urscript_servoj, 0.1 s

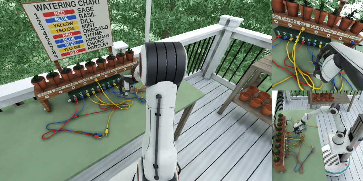R joints 30 20 113 49 37 -69, 615 -158 62, 1 35 -94, 98 -18 -6, 0, tips 23 50 155, 30 77 158, 10 63 90, -14 60 81, -31 59 73. Torso joints 471. Base. Head -33 44. Camera 10 111 721, 61 -39 -69, -54 -84 0
servoj([0.5257, 0.3469, 1.9788, 0.8562, 0.6398, -1.2082])
rq_move(255)
set_thumb([0.023, 0.050, 0.155])
set_index([0.030, 0.077, 0.158])
set_middle([0.010, 0.063, 0.090])
set_ring([-0.014, 0.060, 0.081])
set_little([-0.031, 0.059, 0.073])
set_torso([0.471])
set_base([0.000, 0.000, 0.0000])
set_head([-0.5712, 0.7664])

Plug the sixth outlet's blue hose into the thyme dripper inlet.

servoj([0.4565, 0.2574, 2.0078, 0.6668, 0.5212, -0.8187])
set_thumb([0.026, 0.069, 0.146])
set_index([0.030, 0.059, 0.146])
set_ring([-0.015, 0.061, 0.079])
set_little([-0.030, 0.059, 0.073])
set_base([0.000, 0.000, -0.0003])
